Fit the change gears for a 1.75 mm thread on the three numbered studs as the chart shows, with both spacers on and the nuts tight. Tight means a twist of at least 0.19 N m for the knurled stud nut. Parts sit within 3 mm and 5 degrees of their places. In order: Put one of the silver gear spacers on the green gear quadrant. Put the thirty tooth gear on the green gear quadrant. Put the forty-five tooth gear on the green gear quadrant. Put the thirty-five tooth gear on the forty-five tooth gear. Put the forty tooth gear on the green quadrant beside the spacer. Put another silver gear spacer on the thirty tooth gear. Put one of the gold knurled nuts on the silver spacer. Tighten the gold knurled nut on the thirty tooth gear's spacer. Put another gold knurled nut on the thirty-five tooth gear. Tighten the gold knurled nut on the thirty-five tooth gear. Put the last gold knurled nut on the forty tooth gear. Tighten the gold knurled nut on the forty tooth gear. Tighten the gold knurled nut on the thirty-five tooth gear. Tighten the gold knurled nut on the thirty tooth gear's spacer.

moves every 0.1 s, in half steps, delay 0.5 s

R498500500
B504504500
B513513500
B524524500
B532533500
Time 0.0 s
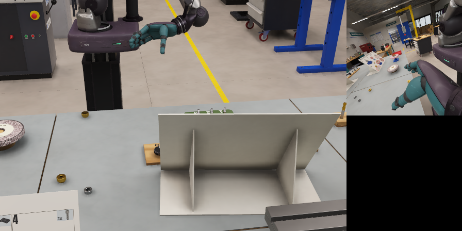C527 R478613594463550422407481532096t515488623i521606624m504606625r487607622l472604602e483529667

B536536500
B534534500
R494498502 B526526500
B514514499
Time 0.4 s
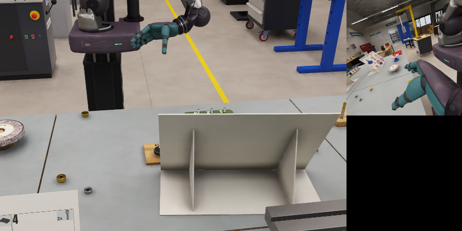C527 R481612592463550422407481532096t515488623i521606624m504606625r487607622l472604602e485529666

hold
hold
hold
hold
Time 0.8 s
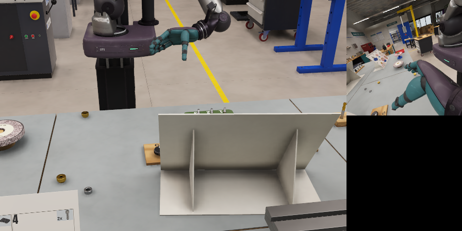C527 R498613578463550422407481532096t515488623i521606624m504606625r487607622l472604602e501529653

hold
hold
hold
hold
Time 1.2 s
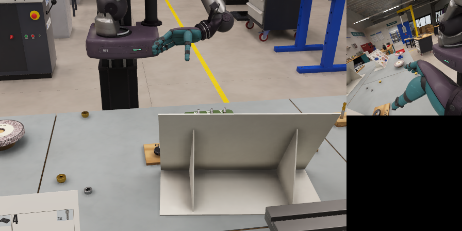C527 R499612577463550422407481532096t515488623i521606624m504606625r487607622l472604602e504528650

R498504502
R498518500e502520500
R498538500e502538500
R498556500e504556498
R498564502e506562498
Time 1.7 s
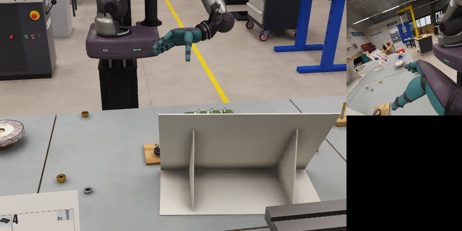C527 R500613577463550422407481532096t515488623i521606624m504606625r487607622l472604602e504529650

R498562502e504562498
R498560502e504560500
R498552500e500556500
R498538500e494546502
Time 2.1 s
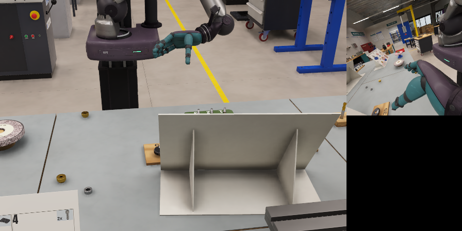C527 R500616576463550422407481532096t515488623i521606624m504606625r487607622l472604602e505531650

hold
hold
hold
hold
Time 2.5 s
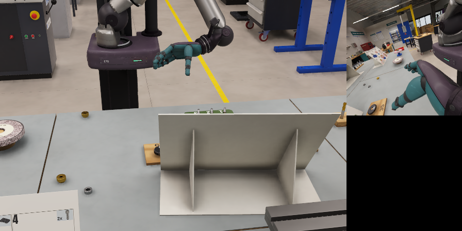C527 R500626577463550422407481532096t515488623i521606624m504606625r487607622l472604602e505541650

hold
Ri499500500m500495500r500499500
Ri497500500m500471496r500482501l500495503
Ri495500500m501446477r501452490l503467506
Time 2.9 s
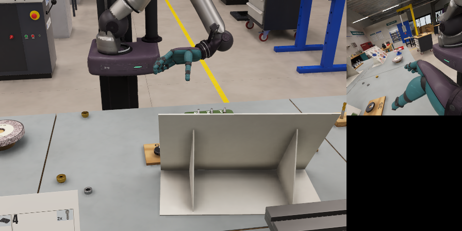C527 R500630576463550422407481532096t515488623i521606624m504606625r487607622l472604602e504546650

Ri495500500m502446460r502437461l507440489
Rm502467455r502455449l507442460
Rm501489470r502481459l502469454
Rr501497482l501494468
Rr500499496l501500491
Rr500500495l501500496
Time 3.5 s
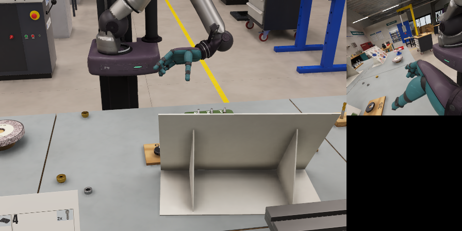C527 R500630576463550422407481532081t515488623i517605624m505564613r488573619l474584609e504546650

hold
Rl500500498
Rl500500499
hold
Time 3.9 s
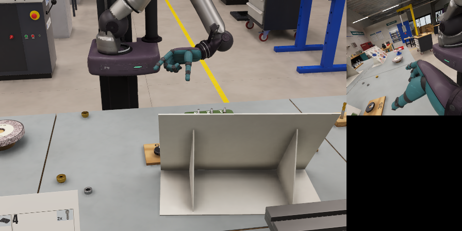C527 R500630576463550422407481532072t515488623i515605624m506544575r490540570l478539562e504546650

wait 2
R489494475500496502500t500509502i500485502
R482490449500490504500t500512501i500483498
R470482412500482508500t500512501i500485496
R463478388499476512500t500510498i500488485e497498472
R460474374501470514500t500510493i501488485e498498468
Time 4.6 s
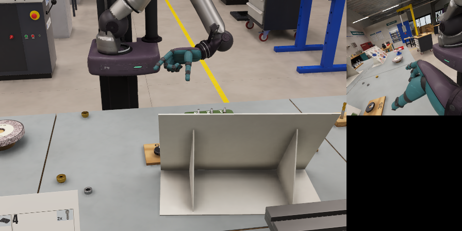C527 R500630576463550422407481532072t515488623i515605624m506544575r490540566l479539559e504546650

R458474368501466514500t500512485i501489488e496498466
R458474366503462516500t500511484i501491495e494498464
R456476366505460516500t501511488i501497499e494498460
R458480366507458518500t500506497i500499500e494500458
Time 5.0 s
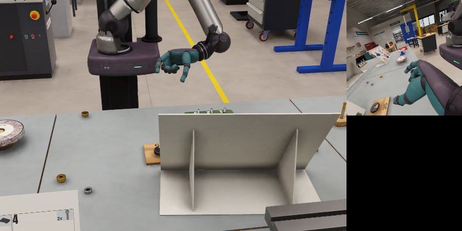C527 R497628568466549420406478527050t515500624i515587621m506544575r490540566l479539559e504546648

R458482370509456518500t500504499i501495498m500500498r500500499l500500499e494500458
R462488378511456519500t500502499i500498500m501500500r500501500l501500500e494504458
R463490386513456521500t501504499e494504458
R467496396515456521500t500501499i500499501l500500501e496506458
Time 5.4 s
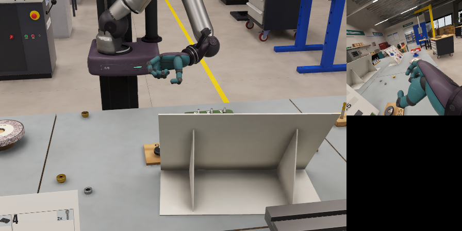C527 R492625546477548415405470509028t516515609i517573607m506544575r490540566l479539559e503545642

R469500404517456521500t500507498i501492498m500500497r500500498l500501498e496508458
R470504414517456521500t500501499i500498499m499500500r500499500l500501500
R472508423517456521500t501501500i500502500l500500501
R471514431519458521500r500500501l500500501
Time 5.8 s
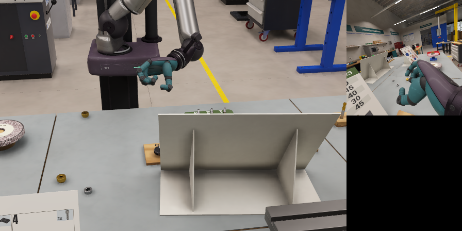C527 R486622525492551414409461486021t516520607i517570607m506544574r490540566l479539559e502546635

R471520439521460521500t500499501
R469524444523460521500
R468526448523460523500
R466530452523462523500
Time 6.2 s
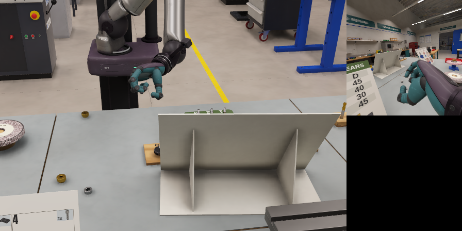C527 R482622510505558419420453462015t516525605i518566606m506544573r490540565l479540559e502547628

R464532456525462523500
R462536460525464523500
R456538462527464523500
R452544464527466523500
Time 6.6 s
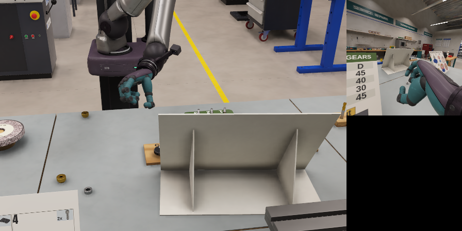C527 R478626500515568428437450440018t517523606i517570607m506544574r490540566l479540559e498547619

R446546463529468523500
R438550465531470525500
R432554463533472526500
R424558460535474526500
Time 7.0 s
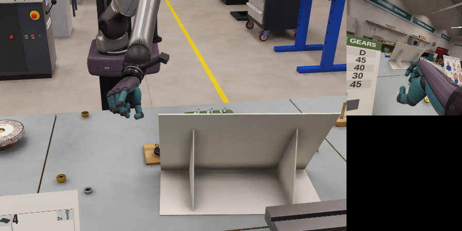C527 R473632493518579441457453423018t517523607i517570607m506544574r490540566l479540559e487544608

R420564454537478524500
R414568448539480524500
R415572442539484522500
R425568442535490516500
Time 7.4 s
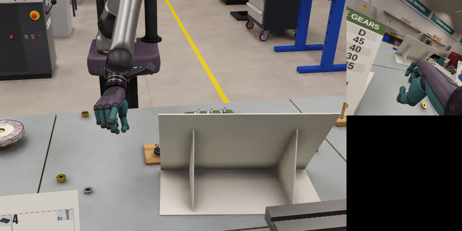C527 R465641488515590458478462410018t517523607i517570607m506544574r490540566l479540559e472543597

R440562447532494510500
R462548458524498505500
R479536471518498503500
R491522484
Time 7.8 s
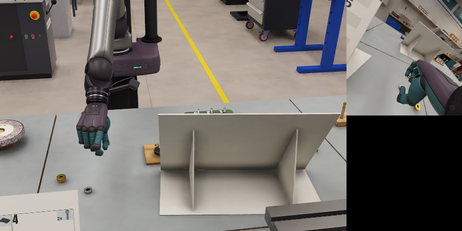C527 R453652481506598479494480402018t517523607i517570607m506544574r490540566l479540559e451547586

R496512492506500500500
hold
hold
hold
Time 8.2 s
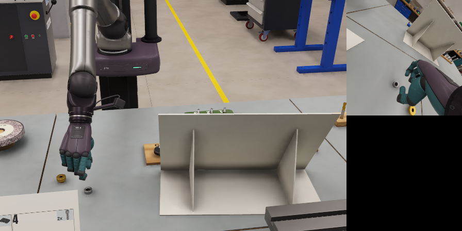C527 R443662473500600497498497400018t517523607i517570607m506544574r490540566l479540559e433559576

hold
hold
hold
hold
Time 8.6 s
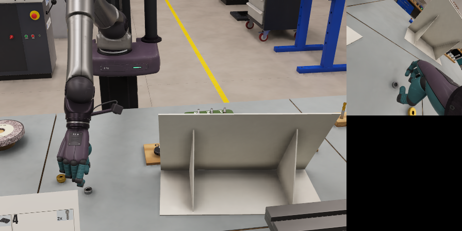C527 R442664472500600500498500400018t517523607i517570607m506544574r490540566l479540559e430564573

R500498504
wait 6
R504526504
R508550508
R508562508
R504552506
R500532504
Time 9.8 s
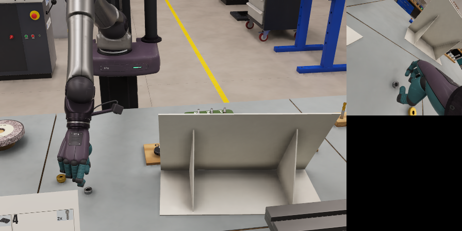C527 R443664472500600500498500400018t517523607i517570607m506544574r490540566l479540559e430564573

R500516502
hold
hold
hold
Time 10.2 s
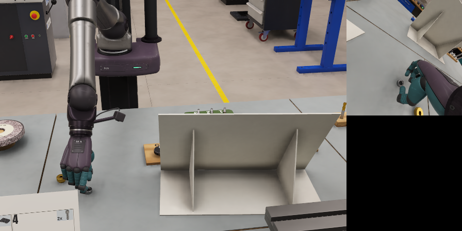C527 R444671472500600500498500400018t517523607i517570607m506544574r490540566l479540559e432566571

hold
R498500502
R498502502
R498504502
R500506502
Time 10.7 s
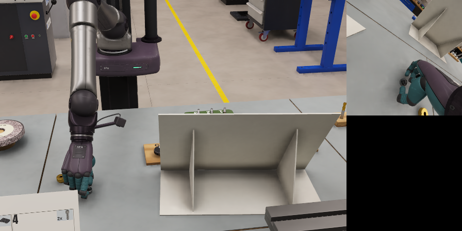C527 R444675472500600500498500400018t517523607i517570607m506544574r490540566l479540559e433569570

R500506502
R500506502
R500506502
R500506502
R500506502
R500506502
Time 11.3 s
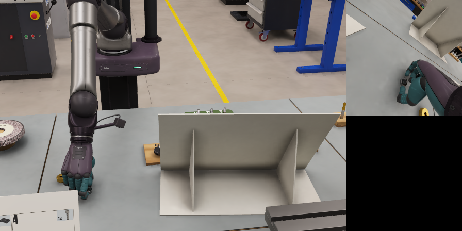C527 R444675472500600500498500400018t517523607i517570607m506544574r490540566l479540559e433569570

R500498502i499501501
hold
hold
hold
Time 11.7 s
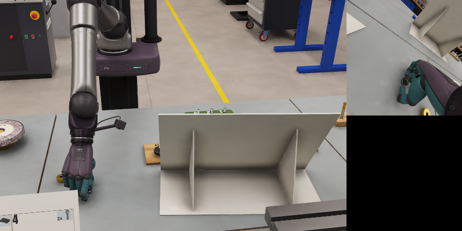C527 R444676472500600500498500400018t517523606i517570607m506544574r490540566l479540559e433570569

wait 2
R498498504t501502500i500499501
R496498504t500502499i500498500m500500499
Rt501505499i501496499m501500497r500500498l500500498
Rt500506498i501494498r500500497
Rt501506499i501495498m500500497l501500497
Ri500496499m500500497r500500497
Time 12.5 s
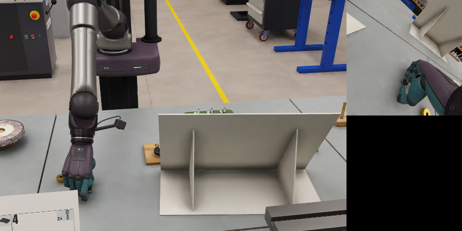C527 R444676472500600500498500400018t517523607i517570607m506544574r490540566l479540559e433570569

Rt500503499i500497499m500500497r500500497l501501498
Rt500503499m500500497l500500498
Rt500504499i500496499m500500497r500500497l500500498
Rt501505499i501495499m500500497l500500498
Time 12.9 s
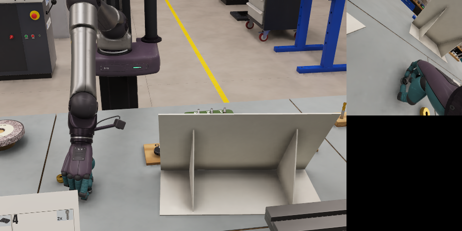C527 R443676473500600500498500400011t517529605i518565606m507544572r490540564l478540558e433570569

Rm500500497r500501497l500501498
Ri501495499m500500497l500501498
Rl500501498
Rt500505498i500494498m500501498r499501498
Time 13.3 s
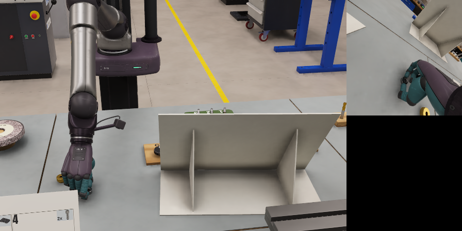C527 R443676473500600500498500400008t517531605i518564606m506544568r490540561l479540555e433570570

R500490502i501494498l500501499
R500476502
R500454504492500500500t500504499i500496499r500502499
R502432508480500499500t500502499i500498499m500500501r500501500
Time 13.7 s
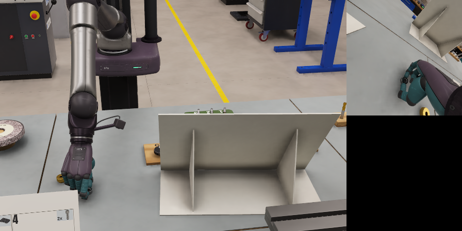C527 R443676473500600500498500400007t518531606i518564607m506544564r490541558l479541552e433570570

R509414518468498500500m500500502r500500502l501499501
R520402533460496500500t500502499m500500503l501499502
R537402554456494500500r500500502
R554410577456490500500
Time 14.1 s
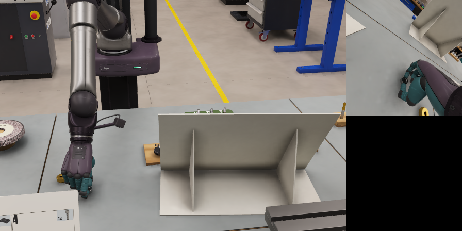C527 R443674473500600500498500400008t517531606i518563607m506545563r490542556l478542551e433569570

R568428595464488498500m500499501r500500501
R575450606476486499500i501496498
R581474612486484499500t501504499i501495498m500500499r500500499
R585490614496482500500m500501498r500501498l500500499
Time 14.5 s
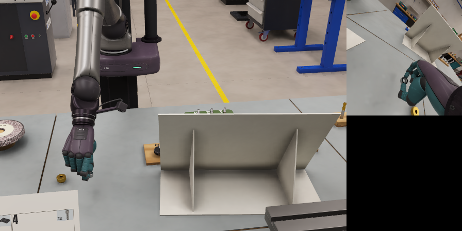C527 R445662475500599484499484401008t517531606i518564607m506545565r490542558l479541553e439558576

R589498614500480500500t501505498i501495498l500501498
R589498614502478500500t501506498i501494498m500500498r500501498
R589500614504476500500t500506498m500500498
R589500614504476500500
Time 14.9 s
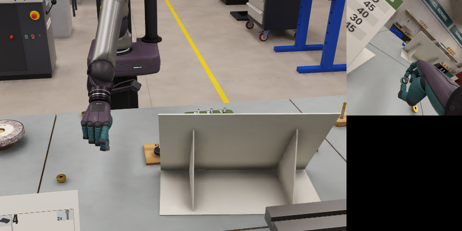C527 R456651488502594465506465406008t517531606i518564607m506544566r490542559l479541553e459546588

R589500614504476500500
R589498614504474500500t501505498i501495498
R589498614504472500500i501496498
R589498614502470500500t501502499i500498499m500500501
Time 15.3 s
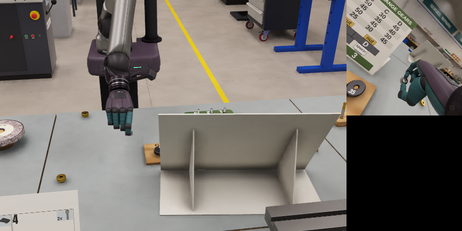C527 R471650506506593465516464408008t518531606i518563607m506545564r490543557l478542551e466540598

R589500614504470502500m500500502r500499501l500499501
R589500612504470502500m500499503r500499502l500499502
R589498612510468504500t500503499i501497499
R589498610518466509500
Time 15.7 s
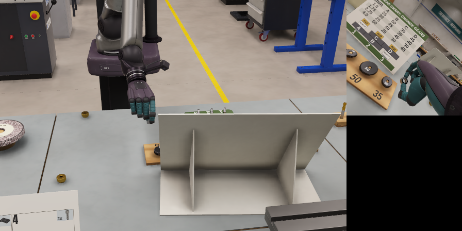C527 R485650524510594468528466410008t517531606i518563607m506545563r490543556l478542551e469535607

R587500606525466515500i501496499
R583504600529468519500t500504498i500495498m500501499
R574508588529472521500t500505498m500501498r500501499l501500499
R563514573525476519500t500506498i500495498r500501498
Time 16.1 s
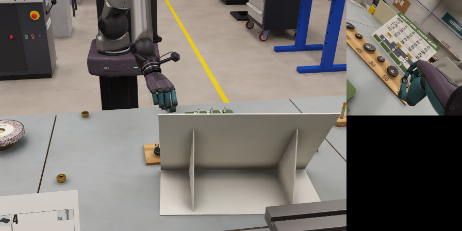C527 R502650544514595472545469416008t518531606i518564607m506544565r490542558l478541553e471531618

R545518554521482517500i501494497m500500498l500501498
R530520535515488513500t501506498
R517518521512492509500t501505498
R508514510t501503499i501497499
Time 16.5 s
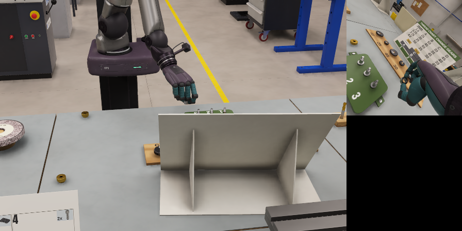C527 R514651559510598486559483422008t517531606i518563607m506544565r490542558l478541553e469528623

Rt500502499m500500501r499500501l501499501
Rm500500502r500499502l501499502
R498500502m500500503
Ri500497499
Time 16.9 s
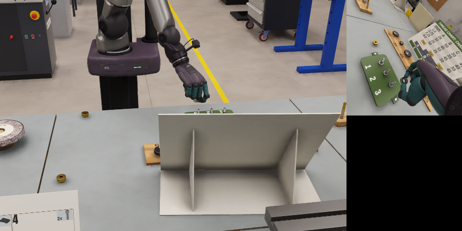C527 R521654568502600498568497427008t517531606i518563607m506545563r490543556l478542551e469528624

hold
hold
hold
hold
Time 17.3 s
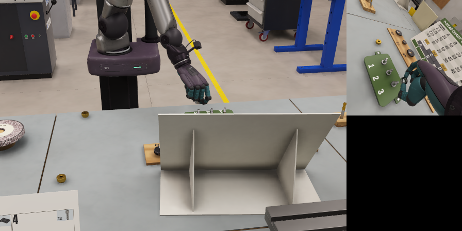C527 R522655568500600500569500427008t517531606i518563608m506545564r490542558l479541552e469529622

R496498502
hold
hold
hold
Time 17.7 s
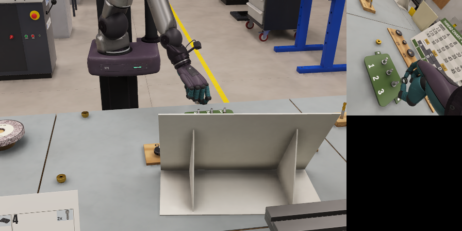C527 R522655569500600500569500427008t517531606i518563608m506545566r490542558l479541553e469529621

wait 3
R502518502
R506536502
R506542502
R502536502
R498526502
R498522502
R498522502
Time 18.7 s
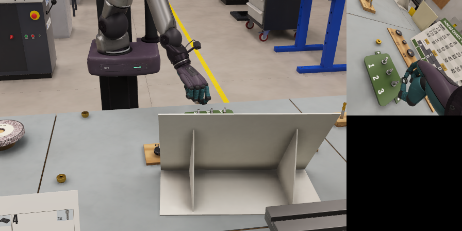C527 R521656569501600500569500427008t517531606i518563608m506545566r490542558l479541553e470529621

R498520502
R498520502e526514497
R498518502e524514497
R498518502
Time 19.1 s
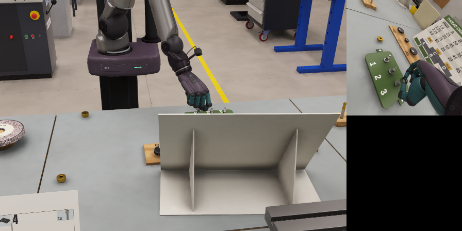C527 R522662569500600500569500427008t517531606i518563608m506545566r490542558l479541553e475532618

R498518500
R498516500
R498514500
hold
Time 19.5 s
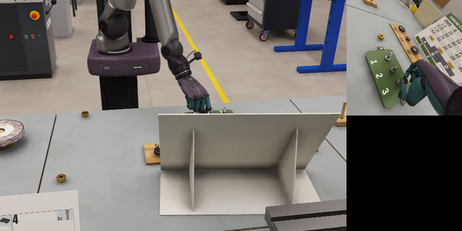C527 R522666569500600500569500427008t517531606i518563608m506545566r490542558l479541553e478534617

hold
hold
Rt501503499m500499501r500500501l500500501
Ri501496498
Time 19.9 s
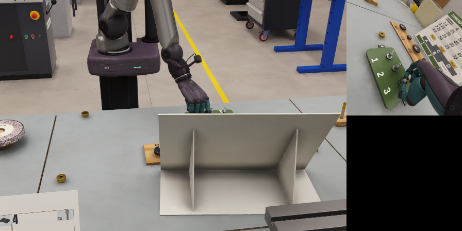C527 R522669569500600500569500427008t517531606i518563608m506545566r490542558l479541553e481536616

Ri501497498
Rt500501499i500498499
Rt499500500i500500501m500501499r500500499l500500499
Rt499498500i499502500
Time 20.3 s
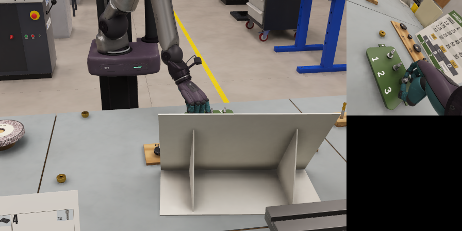C527 R522670569500600500569500427008t517531606i518563608m506545566r490542558l479541553e482537616

Rt499495501i499504500
R498500502i499504499
Rt500497500i500503500
Rm500499504r500500502l501499502
